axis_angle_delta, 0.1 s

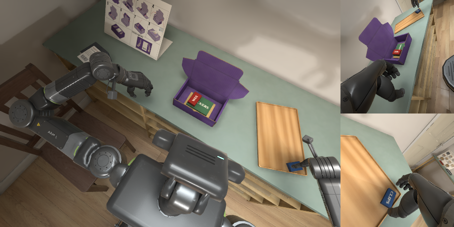R 446 -483 871, 0 0 -100, 61 -79 0, 70, tips 15 4 124, 21 90 125, 4 89 125, -13 89 122, -27 91 108. L 360 299 964, 0 0 -100, -65 76 0, 39, tips 15 -20 124, 21 -74 126, 4 -73 125, -12 -74 121, -27 -77 109. Base. Camera 77 39 1602, 38 15 -91, 46 -89 5

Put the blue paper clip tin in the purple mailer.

right position: 0.1 0.2 -2.6; rotation: 0.00 0.05 -1.00 0.8; gripper: 7.1; thumb: 0.0 0.0 0.0; index: 0.0 0.0 -0.1; middle: 0.0 0.0 0.0; ring: 0.0 0.0 0.0; little: 0.0 0.0 0.0
left position: 0.0 0.0 0.0; thumb: 0.0 -0.1 0.0; index: 0.0 0.0 0.0; middle: 0.0 0.0 0.0; ring: 0.0 0.0 0.0; little: 0.0 0.0 0.0
base: 0.0 0.0 0.0
